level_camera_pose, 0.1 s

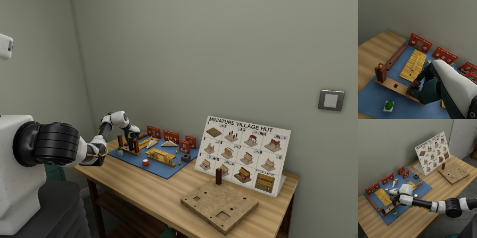R -324 567 1254, -21 97 16, 60 0 80, 6, tips 15 32 124, 15 62 125, 6 44 67, -10 40 60, -21 40 54. Base. Camera 665, -2 33 94, 100 5 0
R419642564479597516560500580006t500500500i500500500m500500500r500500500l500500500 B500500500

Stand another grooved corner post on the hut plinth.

R419640564479597516560500580000t501507498i501493498m500500497r500501498l500501498
